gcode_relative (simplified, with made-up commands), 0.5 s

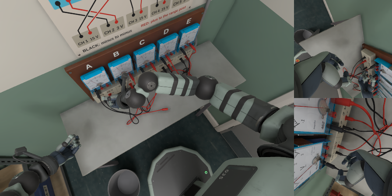R 597 68 147, 74 64 -22, -5 -26 -96, 9, tips 11 24 90, 15 54 92, 6 37 56, -8 35 50. L 537 234 168, 28 -96 -5, -3 -6 100, 11, tips 14 -23 90, 14 -56 92, 5 -36 62, -9 -34 55. Base. Camera 290 88 762, 29 -24 -93, -66 -75 -1

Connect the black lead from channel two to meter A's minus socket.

T1 G91 G1 X-5.4 Y-1.6 Z0.5 A0.0 B0.0 C0.0 S7.6
T1 M100 (thumb) 1.4 -0.6 1.6
T1 M100 (index) -0.3 2.2 1.8
T1 M100 (middle) 0.0 -0.7 3.5
T1 M100 (ring) 0.0 0.0 2.0
T2 G91 G1 X0.0 Y0.0 Z0.0 A0.0 B0.0 C0.0 S11.2
